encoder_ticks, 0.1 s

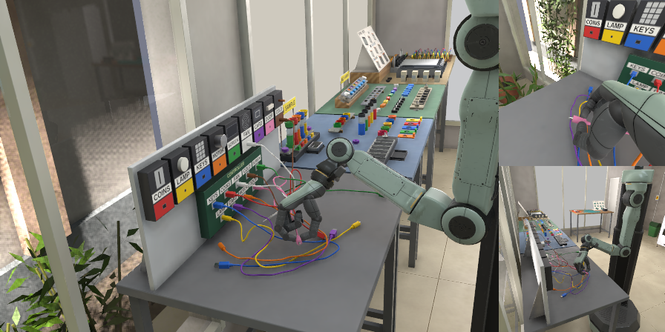R joints 55 -4 120 38 -91 -13, 429 -209 917, 18 42 -89, 92 -40 0, 0, tips 22 42 129, 25 67 131, 8 55 75, -14 51 67. Torso joints 693. Base. Camera 825 768 1550, -26 -89 -36, -95 31 -8
2676,1999,3415,2486,1008,1899,0,22,42,129,25,67,131,8,55,75,-14,51,67,693,0,0,2048

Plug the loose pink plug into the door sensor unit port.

2673,1996,3416,2487,1012,1903,0,24,58,121,28,52,123,8,55,74,-14,52,66,693,0,0,2048
